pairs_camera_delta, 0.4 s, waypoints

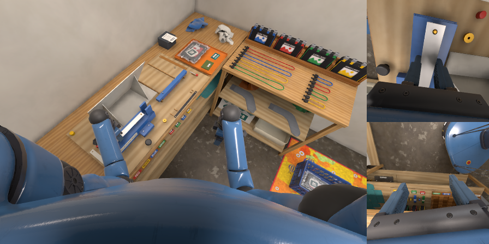R 188 71 813, 0 46 89, -36 83 -43, 86. L -365 85 866, 0 47 88, -81 -51 27, 29. Base. Camera 1711, 0 -46 -89

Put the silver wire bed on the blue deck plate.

R: position x=+0 y=+0 z=+0 | L: position x=+0 y=+7 z=+14 rotation rx=+0.3 ry=+0.0 rz=+0.0 grip=-29 | base forward=+0 left=+0 turn_left=+0.0
